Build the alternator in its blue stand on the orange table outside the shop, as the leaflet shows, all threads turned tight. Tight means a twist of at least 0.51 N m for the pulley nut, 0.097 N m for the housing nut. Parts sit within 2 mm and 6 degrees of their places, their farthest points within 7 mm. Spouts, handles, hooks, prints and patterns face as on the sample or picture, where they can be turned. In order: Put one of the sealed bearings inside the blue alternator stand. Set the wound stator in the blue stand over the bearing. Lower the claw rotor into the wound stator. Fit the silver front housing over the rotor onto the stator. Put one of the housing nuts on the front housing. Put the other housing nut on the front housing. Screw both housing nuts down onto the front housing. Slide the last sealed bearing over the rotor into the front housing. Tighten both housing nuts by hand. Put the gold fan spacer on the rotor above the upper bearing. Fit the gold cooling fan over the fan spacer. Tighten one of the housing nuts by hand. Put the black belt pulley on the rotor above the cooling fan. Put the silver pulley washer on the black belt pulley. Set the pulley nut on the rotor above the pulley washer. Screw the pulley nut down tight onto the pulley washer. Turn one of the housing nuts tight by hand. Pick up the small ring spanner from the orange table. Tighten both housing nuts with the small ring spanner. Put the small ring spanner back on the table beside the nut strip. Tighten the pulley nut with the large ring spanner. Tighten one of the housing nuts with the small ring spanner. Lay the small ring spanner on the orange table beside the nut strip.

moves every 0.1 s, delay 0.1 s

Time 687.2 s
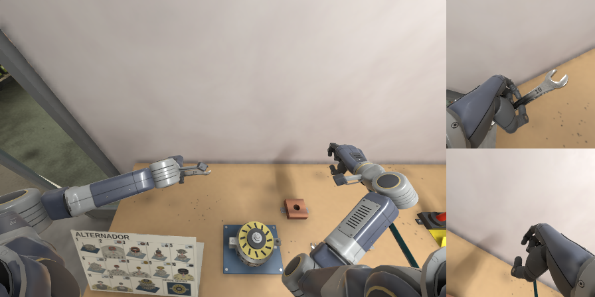C550 R598633345500591540500460591017t517524607i517569608m506543574r490540566l479539560e552633256 L461653342499600501515502401006t518469607i518439609m506456566r490458559l479459553e394593281 E500550

L522494495500518500500e500490508
L522496495500518500500e501491508
L522497494500519500500e502490509
L522499494501519500500e502490509
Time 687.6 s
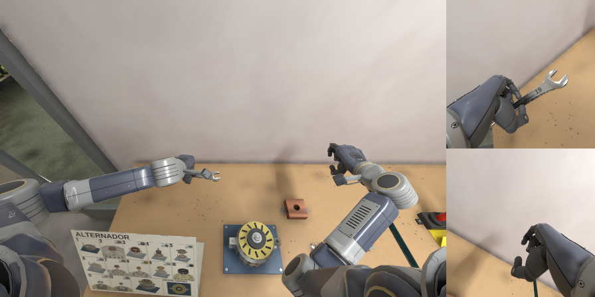C550 R598633345500591540500460591017t517524607i517569608m506543574r490540566l479539560e552633256 L471651341499600501487501401006t518469607i518439609m506456566r490458559l479459553e394589284 E500550

L523501493501518500500e503491510
L523502492500518500500
L523503492500519500500
L523504492500519500500
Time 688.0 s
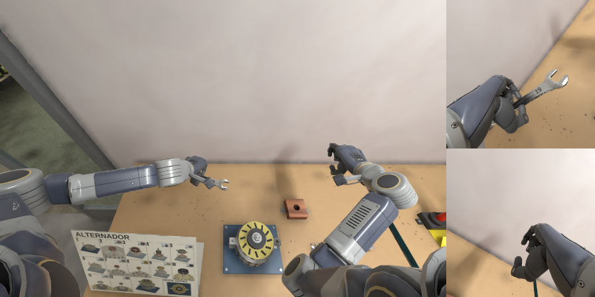C550 R598633345500591540500460591017t517524607i517569608m506543574r490540566l479539560e552633256 L480652338499600502460502408006t518469607i518439609m506456566r490458559l479459553e396585289 E500550

L523503492500518499500
L523503493500518499500e511487516
L523503492500518500500e514483519
L523503492500518500500
